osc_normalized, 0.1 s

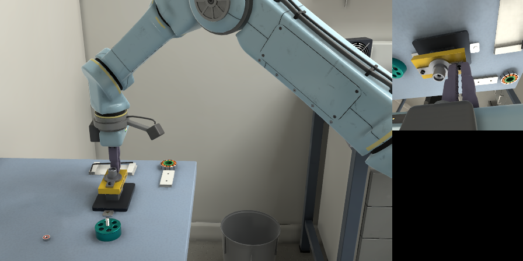R 578 -340 63, 1 0 -100, 4 -100 0, 5. Base. Camera 360 487 502, 6 -92 -40, -100 -6 -1

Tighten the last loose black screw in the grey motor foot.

[0.005, -0.002, 0.000, 0.000, 0.007, -0.358, 1.00, 0.000, 0.000, 0.000]
